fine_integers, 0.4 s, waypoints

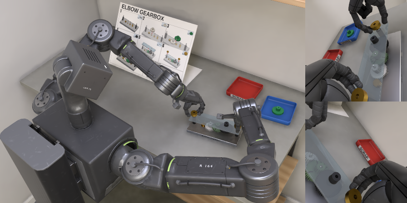R 514 -257 921, -2 0 -100, 87 49 -2, 28, tips 13 19 105, 20 60 105, 6 60 105, -8 34 52, -18 33 46. L 471 -89 922, -1 1 -100, -86 52 1, 27, tips 12 -19 104, 20 -59 105, 5 -59 105, -8 -34 51, -18 -33 47. Base. Camera -303 -671 1909, 51 52 -69, 66 -75 -8
51398,-25706,92069,-15815,-26973,205,2791,1277,1914,10457,2018,5975,10518,572,5955,10537,-805,3403,5190,-1763,3300,4614,47074,-8878,92197,15420,-27365,-246,2729,1240,-1943,10420,2030,-5943,10495,491,-5921,10463,-833,-3416,5147,-1812,-3301,4707,0,0,0

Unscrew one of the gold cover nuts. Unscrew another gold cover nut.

51606,-25601,92237,-25990,-17502,-13,2807,1290,1924,10458,1970,5969,10518,571,5871,10533,-805,3403,5465,-1772,3311,4927,47182,-8929,92228,2037,-31330,-79,2765,1248,-1933,10426,2030,-5966,10493,491,-5940,10460,-832,-3416,5483,-1790,-3245,4928,7,2,3
